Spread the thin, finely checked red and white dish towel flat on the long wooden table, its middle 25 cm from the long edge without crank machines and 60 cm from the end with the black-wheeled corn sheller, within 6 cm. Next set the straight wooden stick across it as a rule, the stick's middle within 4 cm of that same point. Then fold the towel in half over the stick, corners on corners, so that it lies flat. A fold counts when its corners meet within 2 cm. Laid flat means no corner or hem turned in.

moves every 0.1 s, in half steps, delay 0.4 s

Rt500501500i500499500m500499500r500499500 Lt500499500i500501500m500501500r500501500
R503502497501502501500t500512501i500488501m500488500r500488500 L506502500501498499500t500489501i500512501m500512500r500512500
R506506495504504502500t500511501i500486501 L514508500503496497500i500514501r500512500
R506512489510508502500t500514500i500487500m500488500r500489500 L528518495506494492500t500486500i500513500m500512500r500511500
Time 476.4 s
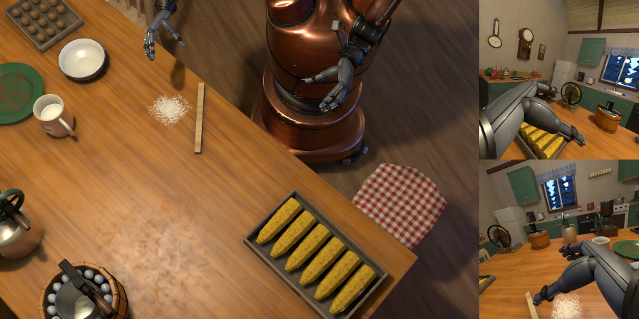C567 R445843484541544420414489450081t513490603i518589604m503590605r489590602e468757530 L544806426414534462471527592081t513510603i518411604m503411605r489410602e611742501

R505520485515512505500t500511500i500490500m500488500r500489500 L541528489509488486500t500488500i500511500m500512500r500512500
R492526477522516506500t500507500i500497500m500498500r500493500 L554536485513484482500t500487500i500512500m500512500r500512500
R475532471525518506500t501519498i500489499m500493499r500494500 L561542481515482481500t500493500i500505500m500511500r500512500
R470534462527520508500t500508500i500496500m500498500 L569546479516480479500t500495500i500505500m500505500r500505500
R472536455527520508500t501519497i500489499m500492499 L570548481518480478500t500497500i500503500m500504500r500504500
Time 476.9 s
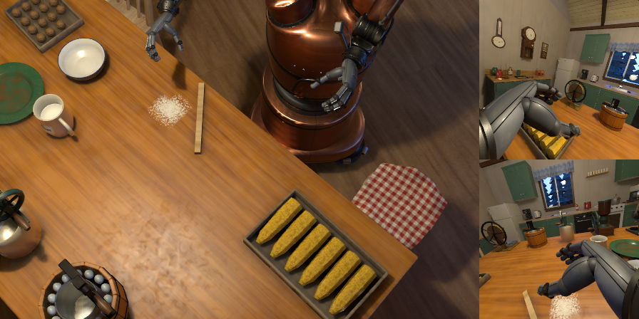C567 R445846481535550421412490454055t513506604i518572605m503574605r490575602e470756529 L550810425418541459467526591055t513495604i518428605m503426605r489425602e613742501

R480534447527520508500t500492500i500504500m500499500 L571548485518480478500t499500500i500501500m500501500
R491536440527522508500t500490501 L572550489516480476500t500491499i500505499m500504499
R503536442525520506500 L568554494515480478500t500499500i500501500m500501500
R514538445524518505500 L562560493513480476500t501489498i500507499m500504499
R521540455523518504500 L552566497512480475500t500502500i500498500m500499500
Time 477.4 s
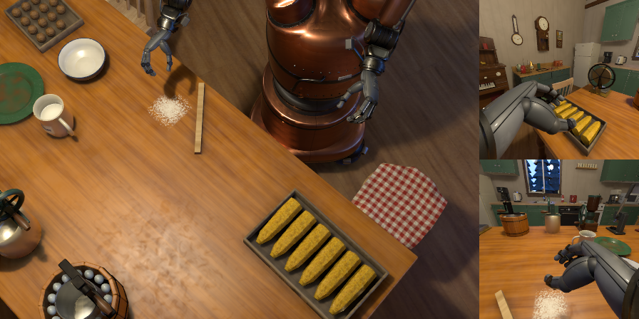C567 R438856470518570431405493469030t513522603i518562605m503567605r490569602e471755523 L569824420436562454455519587037t513486604i518437605m503437605r490437602e614742501

R524540467520516503500 L544572503511480473500e439520461
R526540475518514502500 L539578507511480473500e428528455
R529540481516514502500 L536580512509480475500e425538452
R534542487516514502500 L539584521508480473500
R538542494517512501500 L540584525509480472500
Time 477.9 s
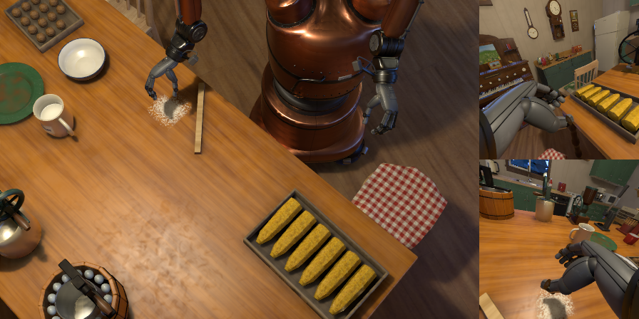C567 R442867457504584445402494483046t513510605i518569605m503569605r490569602e469759510 L586842419461579453444520580031t513482604i518439605m503438605r490437602e605745494

R540542498517512501500 L543584531509480472500
R541542503516512502500 L544582535509480472500
R538538505514512500500 L540578531509482475500
R534532510513510499500e502530465 L533568518508484479500
R537524528511508500500e498526474 L525552509506486483500
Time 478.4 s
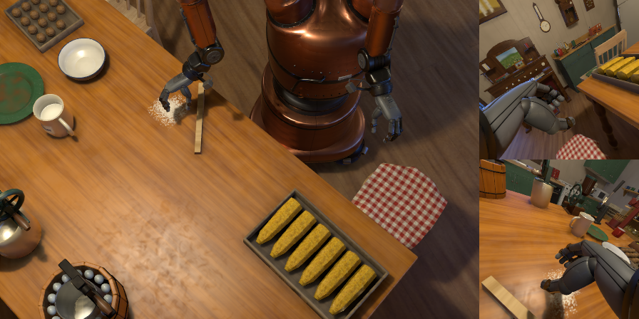C567 R451878454498591459400495495046t513510605i518569605m503569605r490569602e469767495 L597865424491589456436529571034t512484604i518437605m503438605r490437602e585758481

R546516555507506502500 L515536508503490489500
R538508549 L507518504502496493500
R518504525 L504506502
hold
hold
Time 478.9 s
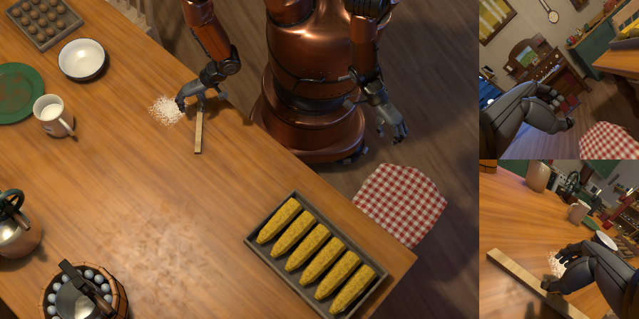C567 R462887461494595469400494503046t513510605i518569605m503569605r490569602e469774486 L606881429514591462432537564034t512484604i518437605m503438605r490437602e573775473

hold
R499508496
R496520490
R498532489
R500538492
R500540492
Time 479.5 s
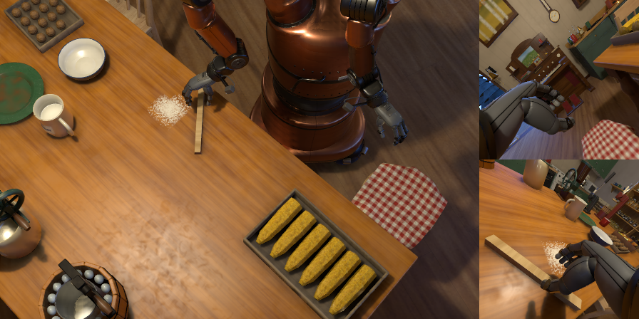C567 R464888464494595469400494503046t513510605i518569605m503569605r490569602e468776485 L607882430515591462433538564034t512484604i518437605m503438605r490437602e572776472

R499536490500502500500
R497526491
R499516496
hold
R500502500
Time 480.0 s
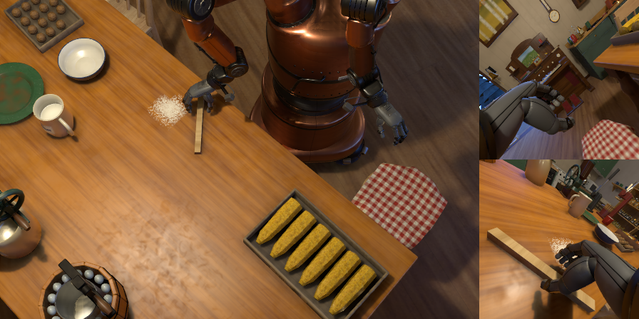C567 R463897461494595469400494503046t513510605i518569605m503569605r490569602e467786479 L607882430515591462433538564034t512484604i518437605m503438605r490437602e572776472

hold
hold
Rt500507500i500494501m500494501r500494500
Rt500513500i500488501m500488501r500488500
Ri500488500m500488500
Rt500512499i500487499m500488499r500488500
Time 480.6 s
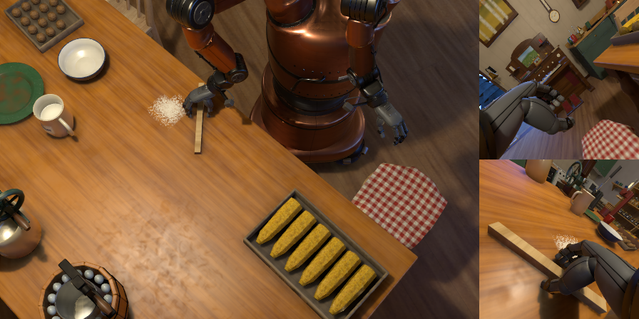C567 R463900460493595469400494504046t513510605i518569605m503569605r490569602e466788478 L607882430515591462433538564034t512484604i518437605m503438605r490437602e572776472

Rt500504500i500493500m500494500
R503502500t500503500i500495500m500495500
Rt500503499i500499499m500499499r499492500
Rt501510497i500496498m500498498r499494500
Rt501516494i499492497m500496498r500496500
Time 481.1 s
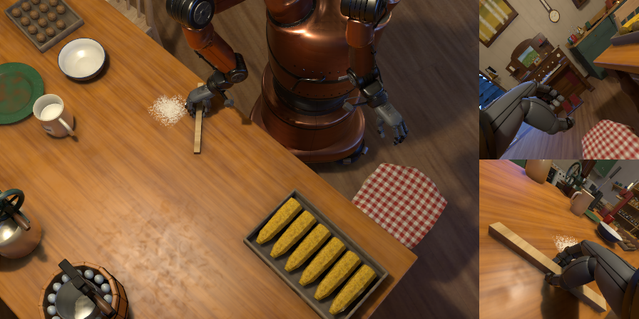C567 R463900460493595469400494504018t513523605i518553606m503554606r490557602e466788478 L607882430515591462433538564034t512484604i518437605m503438605r490437602e572776472

Rt501516494r500498499
Rt501516495i500490497m500494498
Ri500489497
Rr500499500
Rt500515495
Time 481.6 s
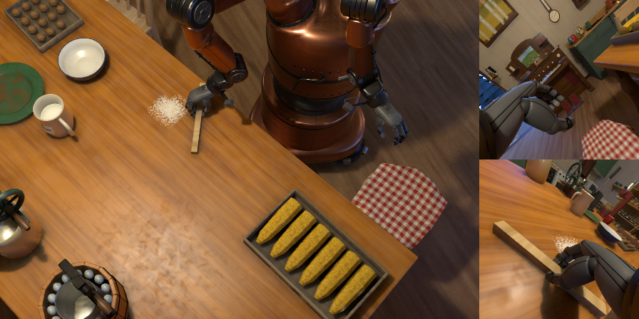C567 R463900460493595469400494504015t514526604i517553605m503553605r489553603e466788478 L607882430515591462433538564034t512484604i518437605m503438605r490437602e572776472

hold
R501500501
R500494503
R496484504
R486472500500498500500t500510497i500493498m501496499
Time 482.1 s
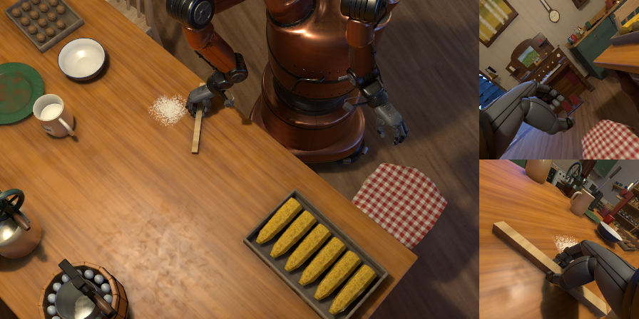C567 R463900460493595469400494504015t513525604i518553605m503553605r489553602e466788478 L607882430515591462433538564034t512484604i518437605m503438605r490437602e572776472

R477464496500494500500
R468466498499486499500
R460472502499480499500
R459484511500474500500
R463494521500468500500
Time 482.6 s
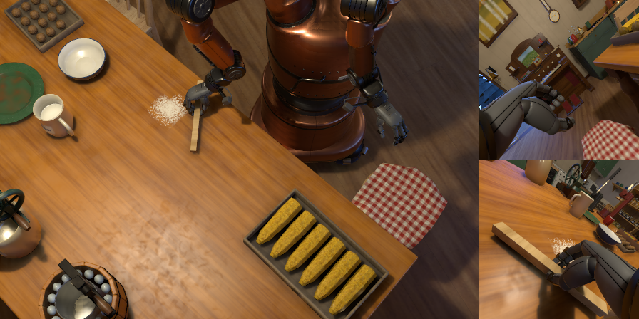C567 R460895460494595469400494502016t513525604i518553605m504553605r489553602e467782482 L607882430515591462433538564034t512484604i518437605m503438605r490437602e572776472

R468498530499466499500
R476498536499466499500
R483500541500464500500
R493500542499464501500
R500500544497466500500
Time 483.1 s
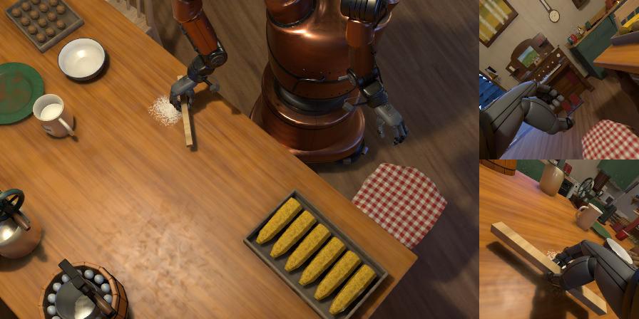C567 R450891464503595469403495476016t513525604i518553605m504553605r489553603e462776494 L607882430515591462433538564034t512484604i518437605m503438605r490437602e572776472

R504498543499464499500
R498498535499464499500
R489500529499464499500
R484500526499464499500
R479500525500466500500
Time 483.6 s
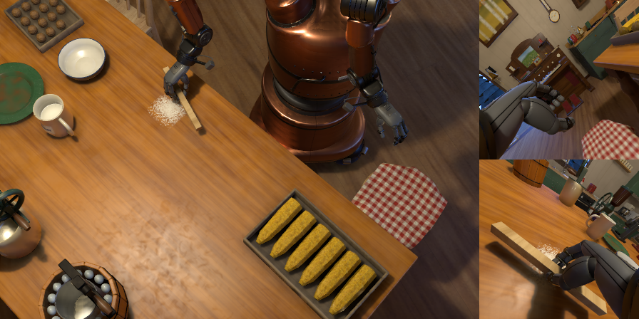C567 R448891476513595471416494446016t513525604i518553605m504553605r489553603e457775507 L607882430515591462433538564034t512484604i518437605m503438605r490437602e572776472

R481504523499470501500
R482512522500474500500e488516525 L500500500
R487520518499482499500
R488524514499488499500
R491526511500494500500
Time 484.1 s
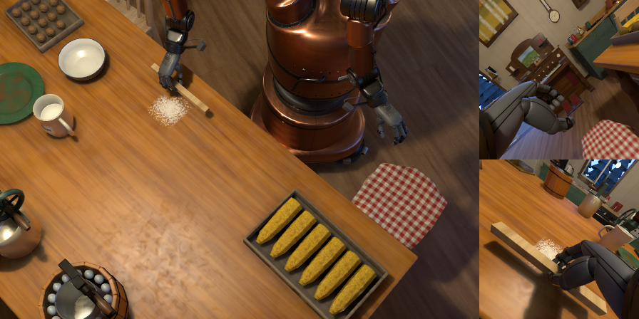C567 R444892483521595476437494422016t513525604i518553605m504553605r489553603e454776515 L607882430515591462433538564034t512484604i518437605m503438605r490437602e572776472

R494524508
R498518504
R500512503
R499506501t499510497r501498499
hold
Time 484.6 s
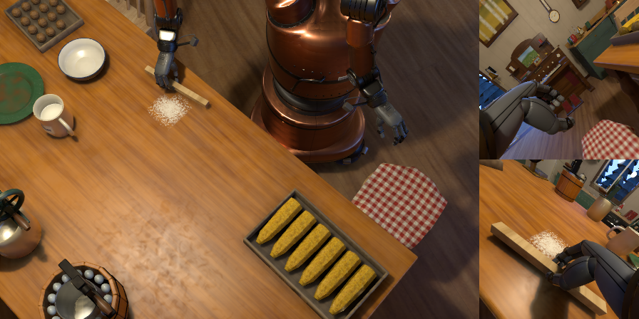C567 R441898487524595478445494416016t513525604i518553605m504553605r489553603e450782518 L607882430515591462433538564034t512484604i518437605m503438605r490437602e572776473

Rt499511497r500499500
hold
R501500501t500508498i499495498m500497499r499500500
Rt500503500i500498500m500499500r501500500
Rt500499500i500501500m500501500r500501500
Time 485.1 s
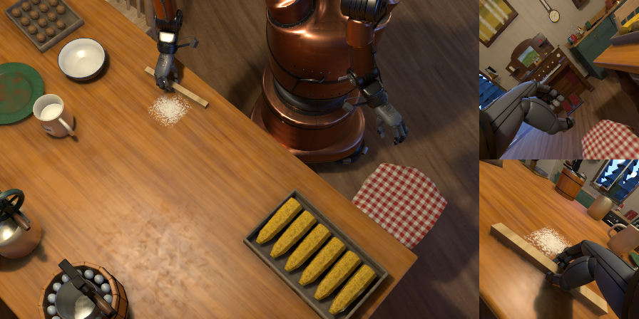C567 R441900487524595478445494416016t513524604i518552605m504553605r490553602e449784518 L607882430515591462433538564034t512484604i518437605m503438605r490437602e572776473

Rt500497500i500503500m500503500r500503500
Rt500496500i500505500m500505500r500505500
Rt500490500i500512500m500511500r500509500
Rt500493500i500510500r500510500
Rr500511500
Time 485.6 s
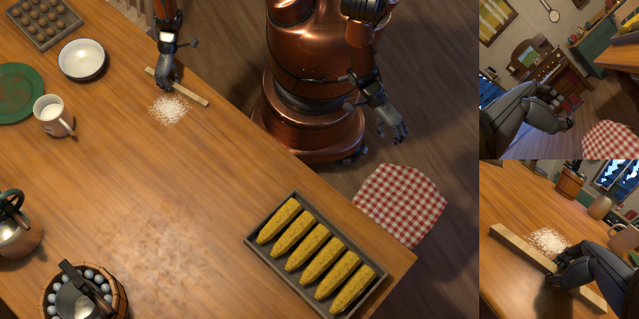C567 R441900488523595478445494416019t513522604i518554605m504554606r490554602e449784518 L607882430515591462433538564034t512484604i518437605m503438605r490437602e572776473

Ri500502500r499510500
Rr499503500
Rr500498500
Rr500496500
Rr500496500
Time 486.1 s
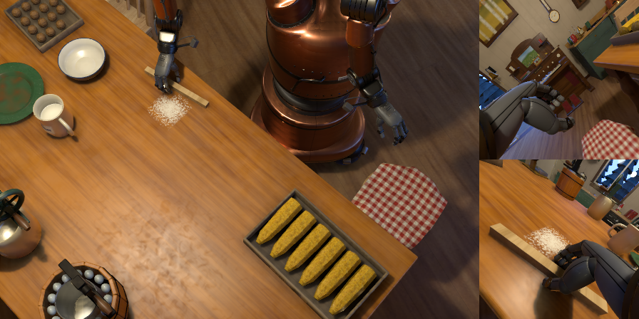C567 R441900488524595478445494416038t512514604i518565605m504565606r490568602e449784518 L607882430515591462433538564034t512484604i518437605m503438605r490437602e572776473

Rr500498500
hold
R500498500t500497500i500503500m500503500r500503500 L500500500t500507500i500494500m500493500r500493500
R500488500r500504500 L499510501500498500500t500512500i500488500m500488500r500488500
R500474500 L499522501
R500454497 L500540503500498497500i500494500
R500436492499502499500 L498556504502496496500
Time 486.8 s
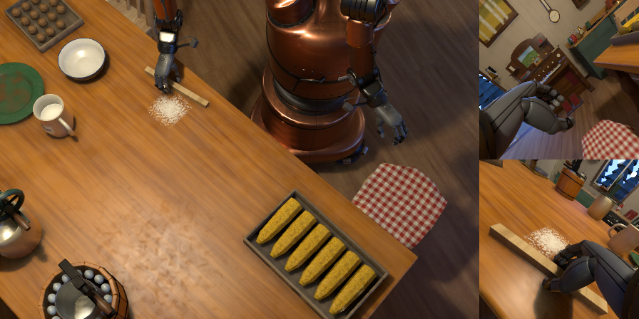C567 R441900488524595478445494416039t512514604i518565606m504565606r490565602e449784518 L607882430515591462433538564034t512484604i518437605m503437605r490437602e572776473

R502422482497504494500 L497568506503494494500
R504414472495504489500 L496574504
R505414462492506486500 L497574506503496497500
R507416452491508481500 L497570506504496496500
R509418448491508478500 L496568504503496494500
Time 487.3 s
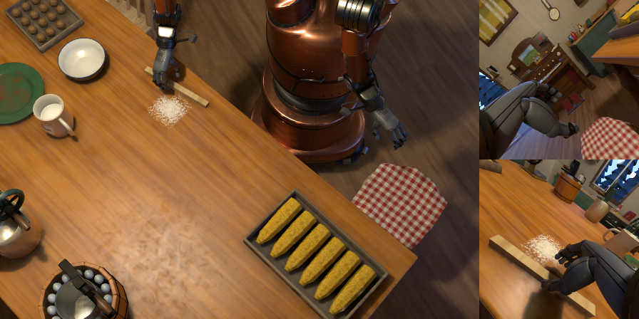C567 R441888486524594477444494417044t512511604i518568606m504568606r489569602e456771519 L606892430518591463432539562057t512496604i518426605m503426605r489425602e568789468

R510420447489508480500 L497568506502496496500
R513422447489510480500 L497566506503498497500
R519424444488510481500 L497564506503498497500
R526428443486508483500 L497562506502498496500
R532432440485506481500 L497558503502498496500
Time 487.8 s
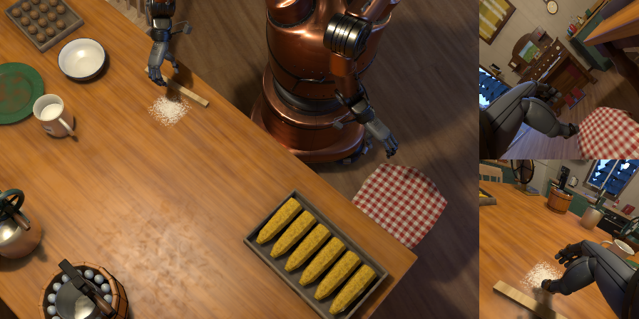C567 R444865474537588469439498421044t512511604i518568606m504568606r489569602e469757520 L605912431524591467431540560058t512496604i518426605m503426605r489425602e564808465

R534436437485506481500 L498556504503498497500
R537438437485506484500 L498556504503498497500
R539436439485508484500 L498556504503498497500
R537438440485508484500 L496554504503500497500
R534444446486506485500 L496548504503500497500
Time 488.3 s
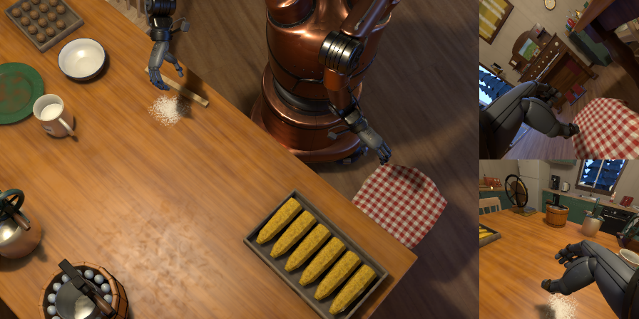C567 R451845458549575456433500426044t512511604i518568606m504568606r489569602e479749521 L605929433528591469431541560058t512496604i518426605m503426605r489425602e564825465

R528454454489504488500 L497540503
R521466467490504493500 L499530501500498497500
R513478479493502496500 L499518501
R507488490 L501508501500500500500
L500502500
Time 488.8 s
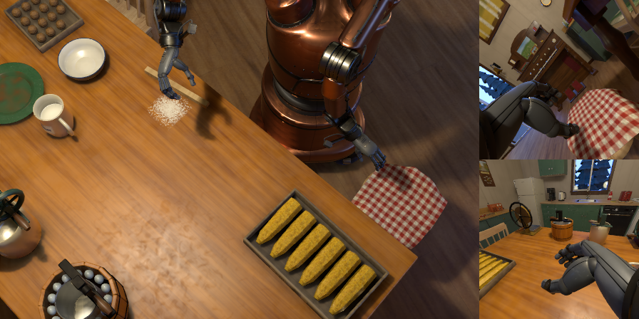C567 R461829442555561444429500430044t512511604i518568606m504568606r489569602e486745522 L604943434531591472432542560058t512496604i518426605m503426605r489425602e566838466

hold
hold
R499502501
R499508501 L500506500
R500518500e500518500 L500518500e496518504
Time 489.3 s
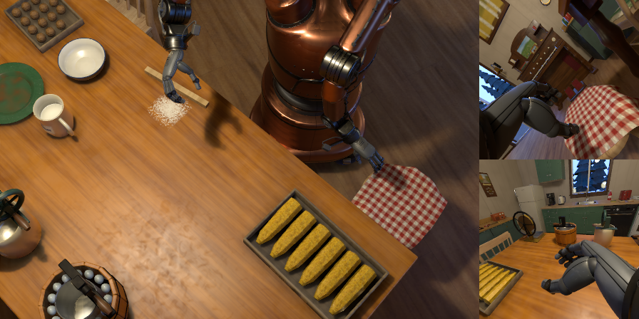C567 R464825438557557441428500431044t512511604i518568606m504568606r489569602e487745522 L604947434531591472432542560058t512496604i518426605m503426605r489425602e567841467

R500532500e503534503 L500532500e494534503
R500544500e501544501 L501544501e499544501
R500552500e494546497 L500552500e501552501
R501550499e494546497 L500552500e503552503
R500544500e500542500 L500544500e500544500
R500542503e500542500 L500542500e500542500
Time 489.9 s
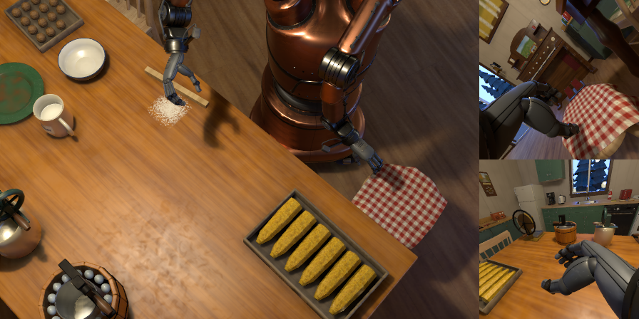C567 R463830438557558441428500431044t512511604i518568606m504568606r489569602e487751522 L604952434531591472432542560058t512496604i518426605m503426605r489425602e567848468

R501542501e500540500 L500540500e500540500
R500540500e500540500 L500540500e500540500
R500538500e501540501 L500538500e500538500
R500538500e501540501 L500538500e500538500
R500540500e500540500 L500540500e500540500
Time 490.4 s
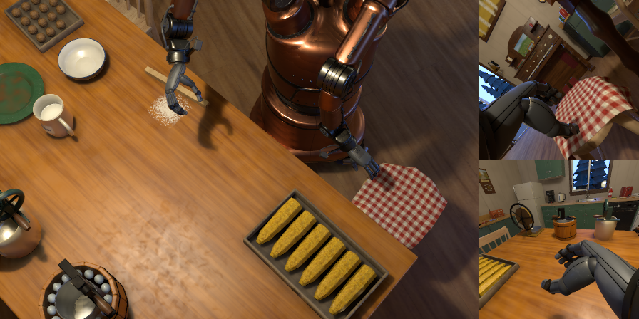C567 R463843438556558441428500431044t512511604i518568606m504568606r489569602e486763521 L604966434531591472432542560058t512496604i518426605m503426605r489425602e567861468

R500540500e500540500 L500540500e500540500
R500536500e504538502 L500536500e499536499
R501526501e511536506 L500526500e494526497
R501512501e508520506 L500512500
hold
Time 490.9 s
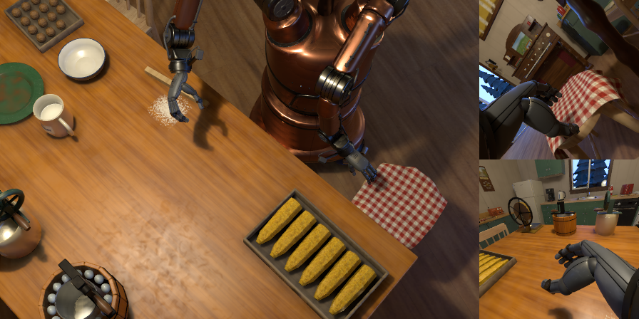C567 R463854438557558441428500431044t512511604i518568606m504568606r489569602e486774521 L604977434531591472432542560058t512496604i518426605m503426605r489425602e567872468

L500500500
hold
hold
R500500500 L503506500499500499500
L504512499497500497500
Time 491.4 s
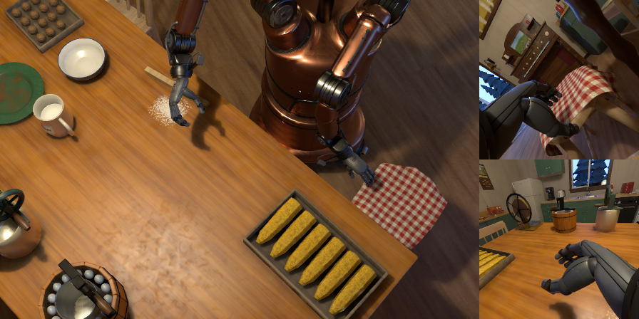C567 R463859438556558441428500431044t512511604i518568606m504568606r489569602e487779522 L604981434531591472432542560058t512496604i518426605m503426605r489425602e566876468

L507522496497500494500
L509530492496500496500e523540504
L509534495496500496500e533544500
L507532496496500496500e553540489
L506526497e561532483
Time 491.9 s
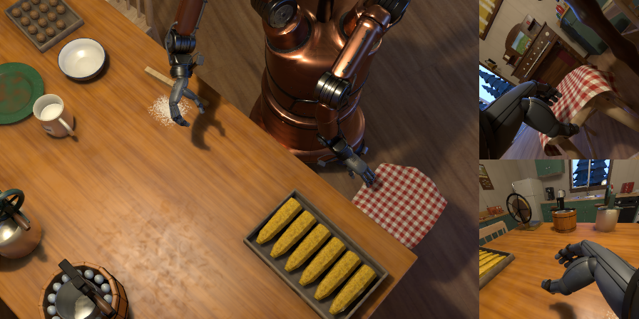C567 R463859438557557441428500431044t512511604i518568606m504568606r489569602e487779522 L604983433533590471432544559058t512496604i518426605m503426605r489425602e567879469

L506516497e550522486
L501508499e527512494
hold
hold
hold
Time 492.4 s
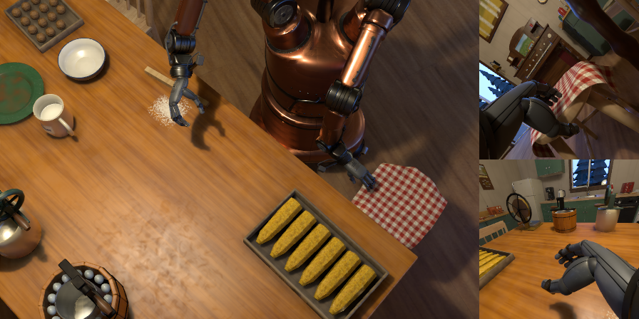C567 R463859438557558441428500431044t512511604i518568606m504568606r489569602e487779522 L607991432536588469434548558058t512496604i518426605m503426605r489425602e580888466

hold
L500500500
L500502500e513506496
L500506500499500499500e524510496
L500508500e534514495
L499508501500502500500e543516496
L499508501e548518496
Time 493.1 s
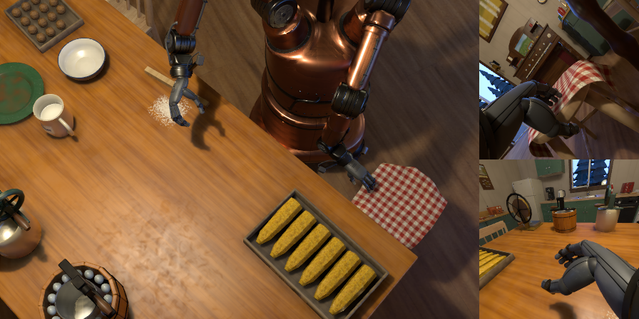C567 R463859438557557441428500431044t512511604i518568606m504568606r489569602e487779522 L607992432536588468434548558058t512496604i518426605m503426605r489425602e582889466

L500508500e554522499
L500500500m500500501e494498500
Lm500501501
L500500500500500500500
hold
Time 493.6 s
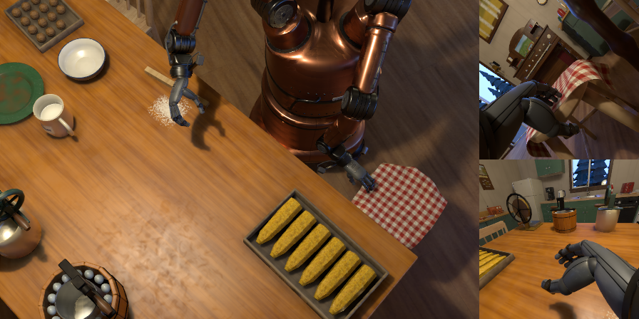C567 R463859438557557441428500431044t512511604i518568606m504568606r489569602e487779522 L607993432537587468435549558059t512496604i518425605m503425604r489425602e594894465

Lm500501500
R500498500 L500500500
hold
Lm500502500
hold
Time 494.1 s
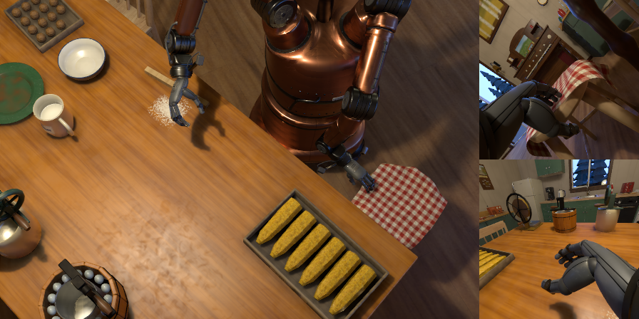C567 R463859438557557441428500431044t512511604i518568606m504568606r489569602e487779522 L607993432537587468435549558059t512496604i518425605m503425605r489425602e590892465

hold
Li500501501
hold
Lt500497500i500502500m500502500r500501500
Lt500493501i500503500m500505500r500505500
L500500500m500505500
L499500501t500495500i500504500m500505500r500505500
L496500504t500496500i500504500m500505500r500505500
L496500504i500504500m500505500r500505500
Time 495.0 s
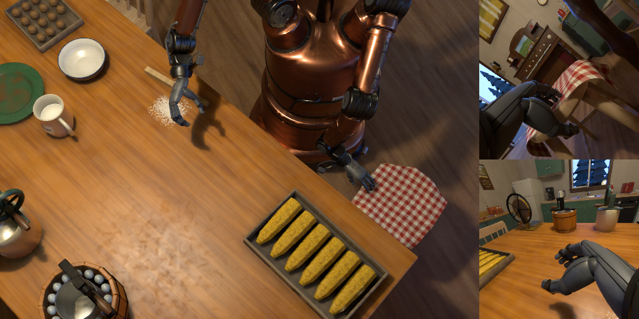C567 R463859438557558441428500431044t512511604i518568606m504568606r489569602e487779522 L607993432537587468435549558057t512495604i518426606m503425605r489426602e590892465

L496498504t500497500i500504500m500505500r500505500
L496498504t500497500i500504500m500505500r500505500
L496500504t500496500i500505500m500505500r500505500
L496500504t500496500m500506500r500505500
L494498505t500496500i500505500r500506500
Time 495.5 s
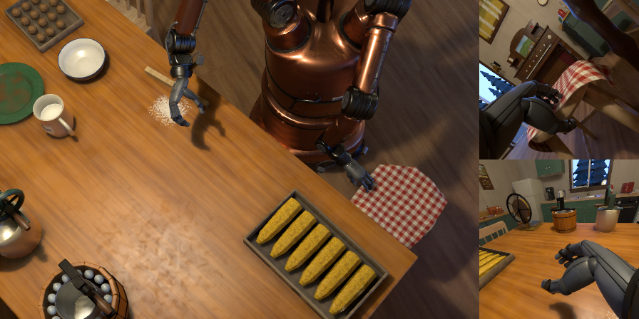C567 R463859438557557441428500431044t512511604i518568606m504568606r489569602e487779522 L606993432537587467435549558046t513487605i518429606m503429606r490434602e589892465

Lt500496500i500505500m500506500r500506500
L497500506t500496500i500506500m500506500r500506500
L497500506t500496500i500506500m500506500r500507499
L497500506t500495500i500506500m500507499r500507499
L496500504t500495500i500507500m500507499r500507499
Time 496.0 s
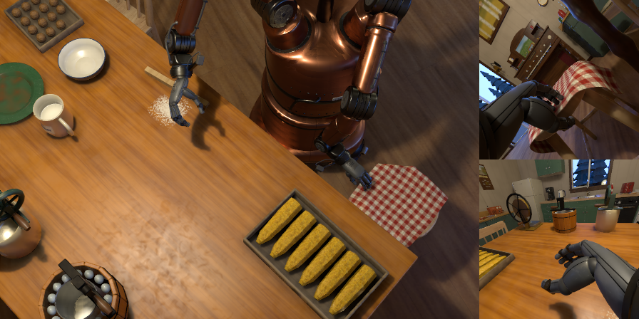C567 R463859438557557441428500431044t512511604i518568606m504568606r489569602e487779522 L605992433537587467435549558035t513482605i518435606m503434606r489440603e589891464

L494500505501498501500t500496500i500507500m500507500r500506499
Lt500495500i500507500m500506500r500506500
L497502506t500495499i500508499m500506499r500506500
L497502506t500494500i500509499m500508499r500506500
L496504504t500494500i500506499r500502499
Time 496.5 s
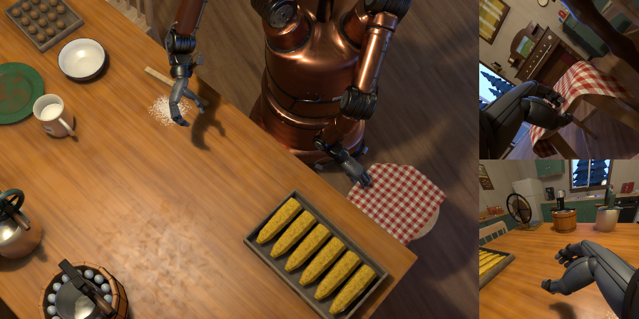C567 R463859438557557441428500431044t512511604i518568606m504568606r489569602e487779522 L604991434537587467435549558022t513476605i518442606m503441606r489447602e588891464

L497504503t500494499i500503499m500507499
Lt500493498i500507499m501504499r501504499
Lt501488496i499509498m501506498r501503499
Lt502483494i499512496m501508497r501504499
hold
